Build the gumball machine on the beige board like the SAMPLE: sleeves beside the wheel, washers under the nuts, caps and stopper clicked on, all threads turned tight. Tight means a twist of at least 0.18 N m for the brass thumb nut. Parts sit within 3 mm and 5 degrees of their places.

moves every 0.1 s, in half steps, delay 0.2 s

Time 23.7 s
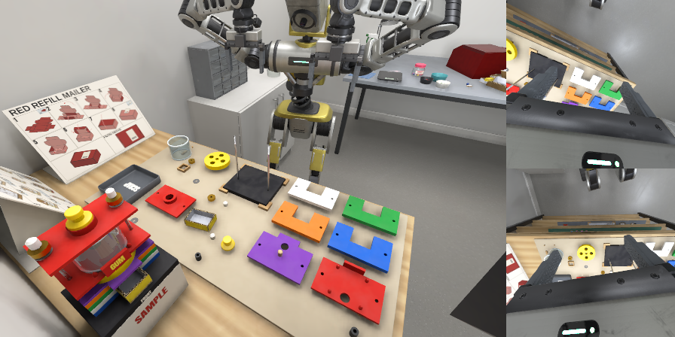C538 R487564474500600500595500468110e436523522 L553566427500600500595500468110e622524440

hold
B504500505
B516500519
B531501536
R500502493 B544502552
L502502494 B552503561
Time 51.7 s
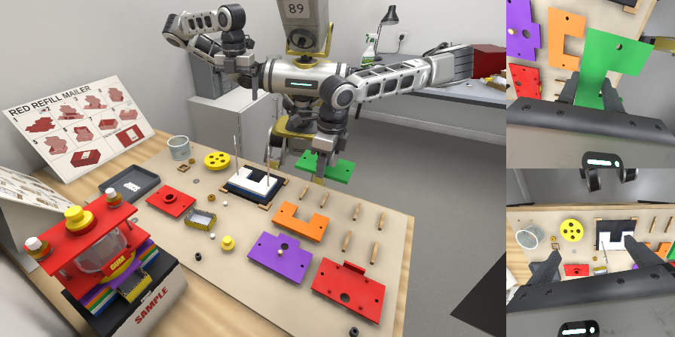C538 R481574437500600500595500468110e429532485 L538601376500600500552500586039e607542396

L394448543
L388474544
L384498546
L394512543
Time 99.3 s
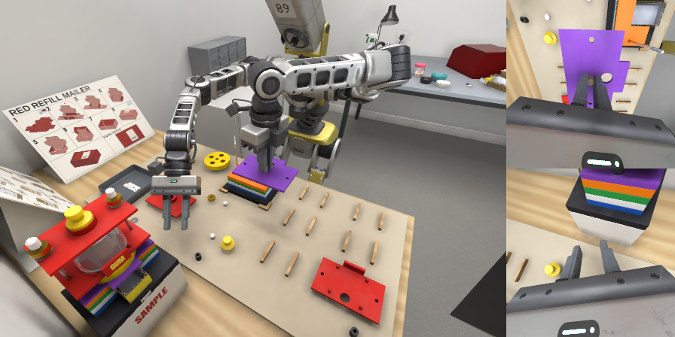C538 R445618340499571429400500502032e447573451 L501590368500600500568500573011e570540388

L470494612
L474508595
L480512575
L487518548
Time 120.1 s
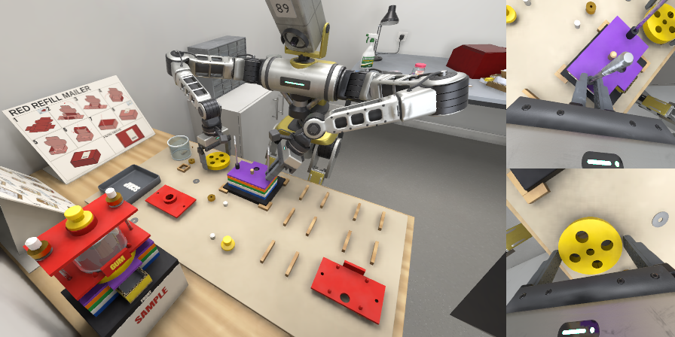C538 R457638436500600500432500427097e421561494 L504623394443582501501500600013e603554382

R500500500500500500495
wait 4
L500500500500502500513
hold
L500500500500500500500
hold
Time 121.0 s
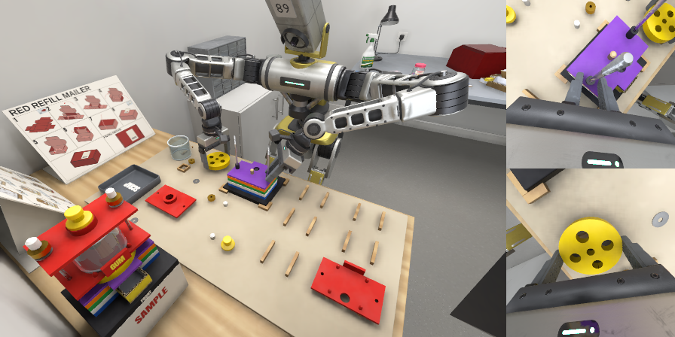C538 R457638436500600500432500427097e421561494 L504623394443582501502500600026e603554382

L500488500
L500468500
L500436500
L500406500e517462517
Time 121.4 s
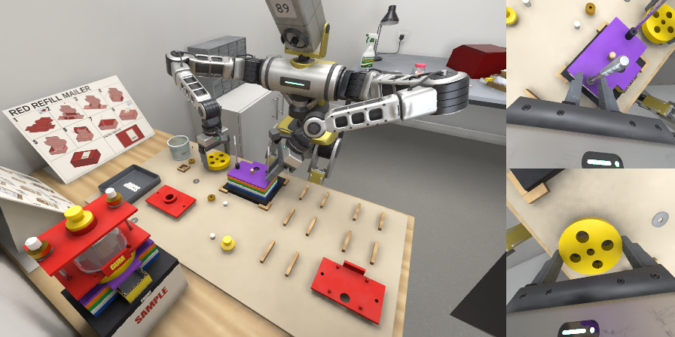C538 R457638436500600500432500427097e421561494 L504621394443582501502500600026e603554382

R500488500 L500384497e516456522
R500468500 L500376500
R512442497 L504378495498500499540
R537422490 L508384486500502497540
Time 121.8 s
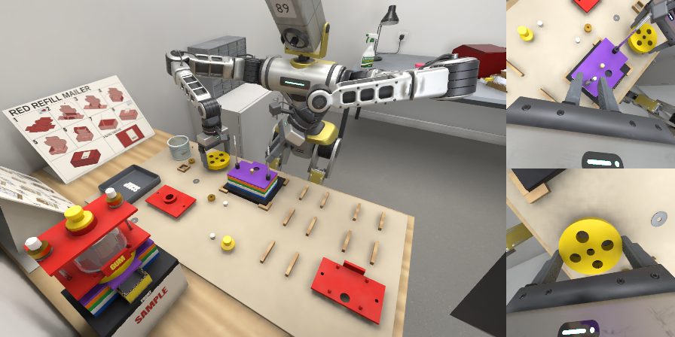C538 R457636436500600500432500427097e421561494 L504600393443582501502500600026e606547385

R566424481 L520428460499508492540
R593442474e533456432 L538500428496514485540
R610458469e546458414 L550554405495516479540
R616466467e555462409 L552572399494518478511
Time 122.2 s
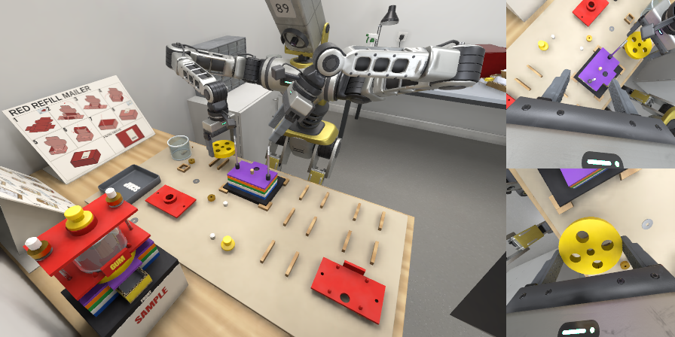C538 R467621433500600500432500427097e423555491 L507581388446584502506501600084e608542388

R613472461e562470409 L552570402493518480500
R610476452e571476411 L552568402493518480500
R580486432e563492425 L555570399492518477500
R528500409e545514442 L553570400492518477500
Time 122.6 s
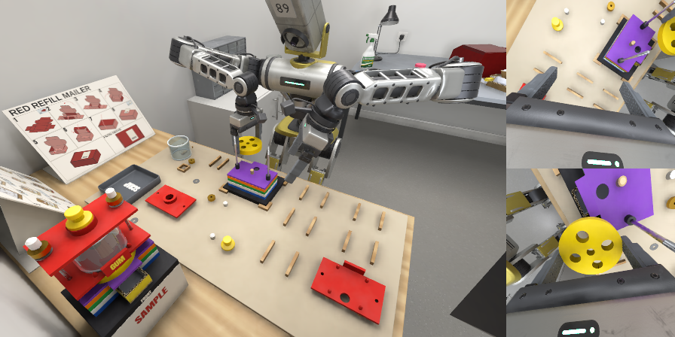C538 R491614426499600500432500427097e434546472 L518595367460592505519503598110e609549385

R486512405e527524460 L551568401493518480500
R466518421498502499500e513524475 L551566401493518480500
R466522445 L553566400492518477500
R475526467 L552566402492518477500
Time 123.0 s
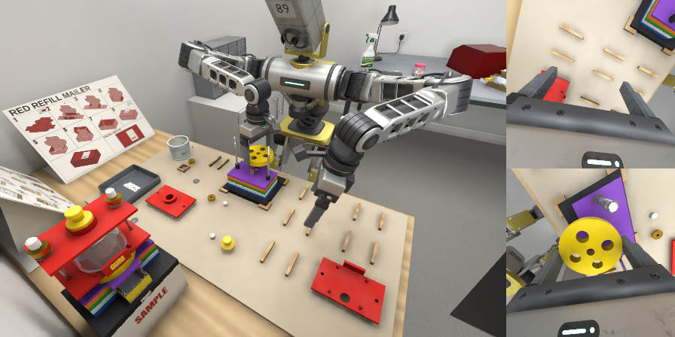C538 R496614408500600501432501427097e446548458 L530610345476597505533503594110e605554382

R487520483 L550564402493518480500
R495510494 L548562404491518481500
L541552421493514482500
L529536444494510488500
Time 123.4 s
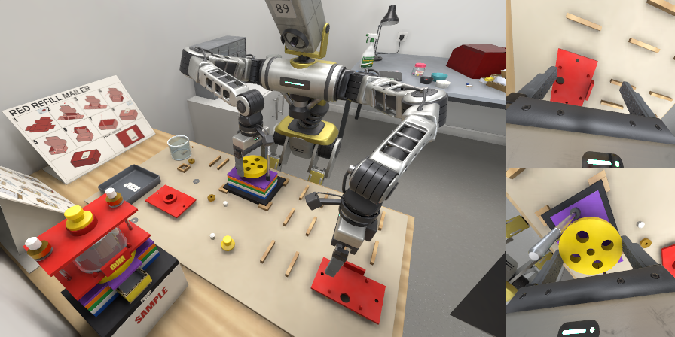C538 R492619401500600500431500427097e446552456 L541624324492600503545501589110e593562379

L514520468496506492500
L505506486
hold
L500500497
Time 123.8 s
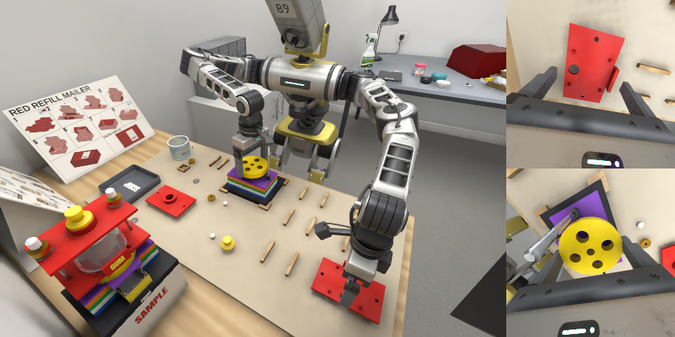C538 R492619401500600500431500427097e446552456 L547631314500600500551499586110e580570378

L498500499
hold
R500502500
R499508502500498500500
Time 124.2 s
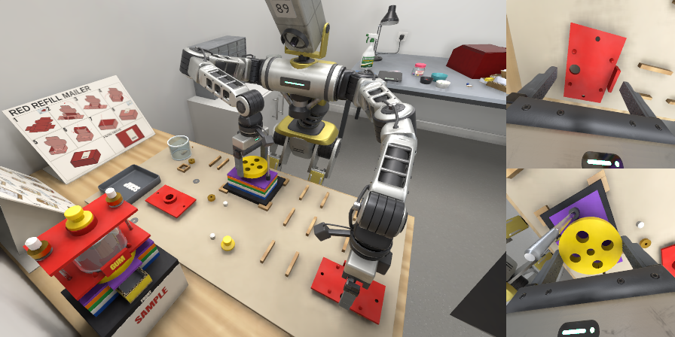C538 R492619401500600500431500427097e446552456 L547631314501600500551500586110e579570378

R499512502
R499512502
R500508500
R500504500
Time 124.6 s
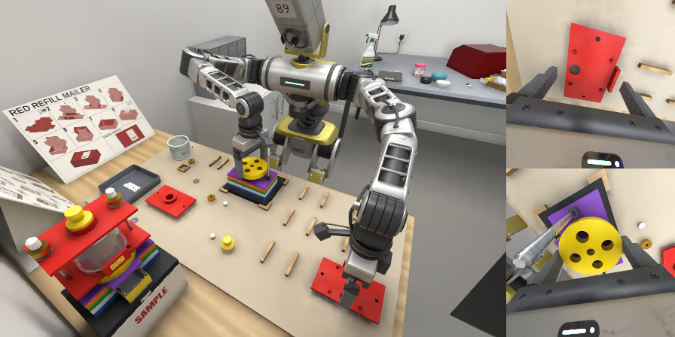C538 R492621401500600500432500427097e446552456 L547631314501600500551500586110e579570378

hold
hold
R500512500 L500516500
R498524499 L500532500
R498520499 L500538500
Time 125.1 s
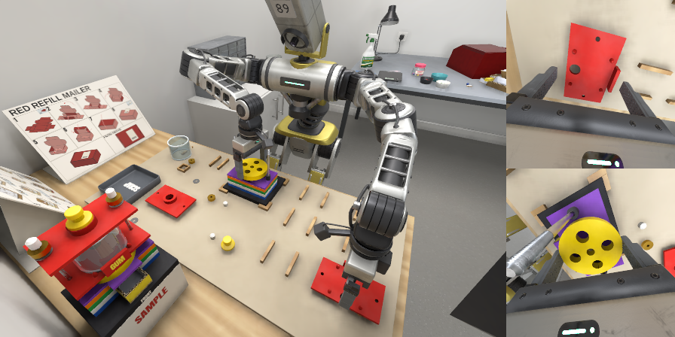C538 R492621402500600500432500427097e446553455 L547631314500600500551500586110e579570378

R500506500 L500530500
L500518500
hold
hold
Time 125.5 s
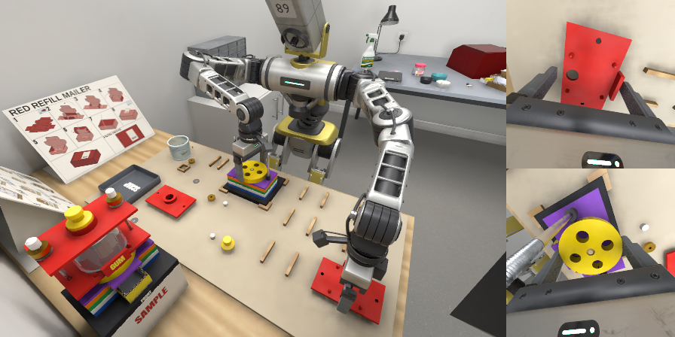C538 R492624401500600500432500427097e446555455 L547638314500600500551500586110e579573378

L500500500500500500480
hold
hold
L501500498500500500495
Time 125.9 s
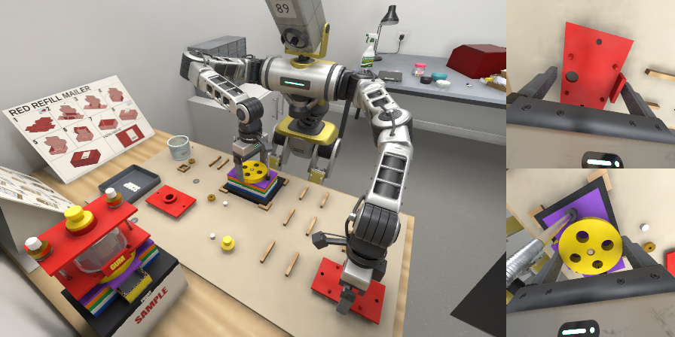C538 R492624401500600500432500427097e446555455 L547638314500600500551500586101e579574378

hold
hold
hold
R500496500
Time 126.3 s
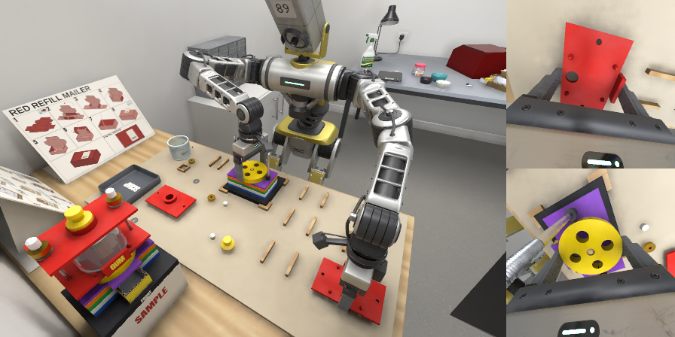C538 R492624401500600500432500427097e446555455 L547638314500600500551500586093e579574378

R500490500
R500490500
hold
hold
R500506500
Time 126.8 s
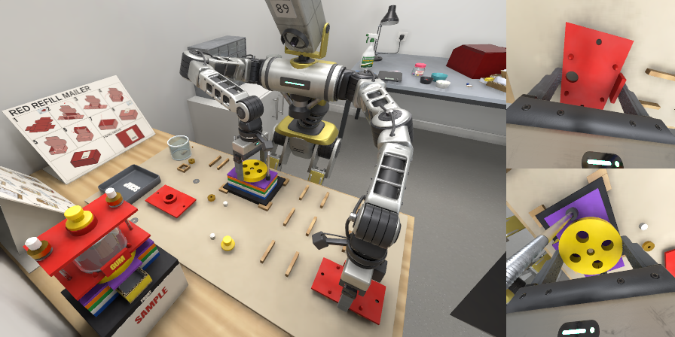C538 R492623401500600500432500427097e446554455 L547638314500600500551500586093e579574378

R500512500
R502512501
hold
hold
R502496501
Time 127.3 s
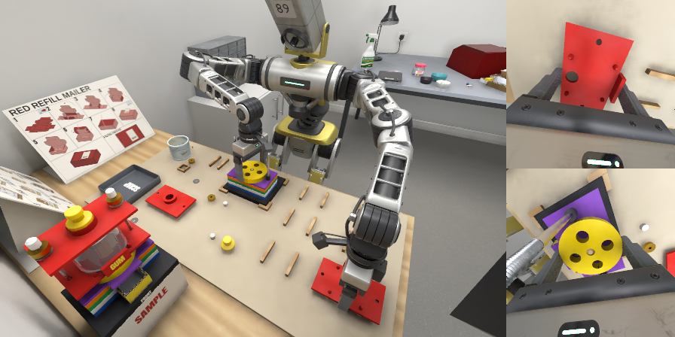C538 R492624401500600500432500427097e446555455 L547638314500600500551500586093e579574378

R500490500
R500490500
hold
hold
hold
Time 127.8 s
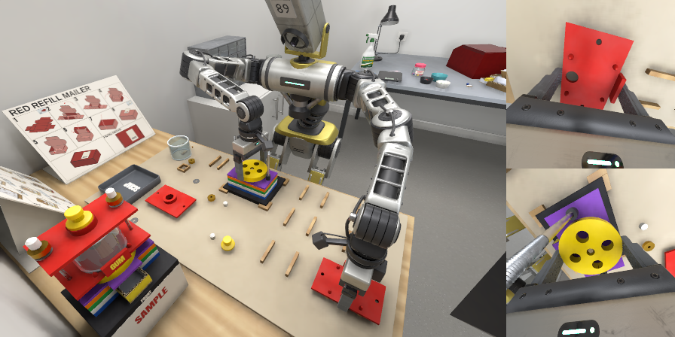C538 R492623402500600500432500427097e446554455 L547638314500600500551500586093e579574378

R500508500
R500514500
hold
hold
hold
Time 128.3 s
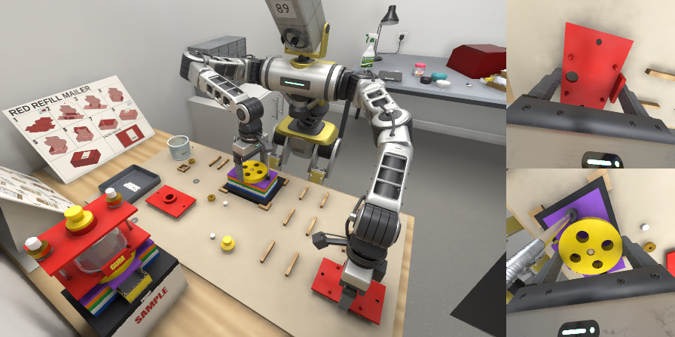C538 R492624401500600500432500427097e446555455 L547638314500600500551500586093e579574378

R499498502
R499492502
R500490500
hold
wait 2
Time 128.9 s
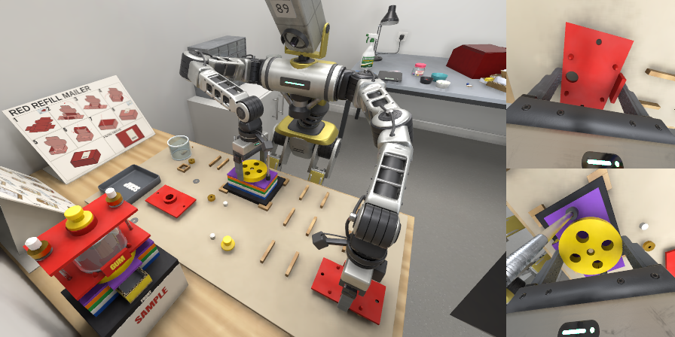C538 R492623402500600500432500427097e446554455 L547638314500600500551500586093e579574378

R500506500
R500512500
R500512500
hold
R500504500
